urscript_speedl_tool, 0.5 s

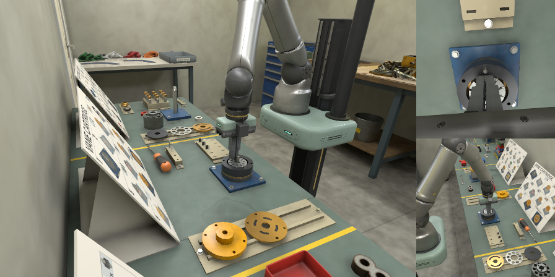R 88 379 708, 0 100 0, 90 0 43, 2. Base. Camera 447, 1 42 91, 100 -2 0

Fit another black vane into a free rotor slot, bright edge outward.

speedl(in_tool([-0.001, 0.000, 0.005, 0.00, 0.00, 0.00]), a=5)
rq_move(226)
set_base([0.000, 0.000, 0.000])
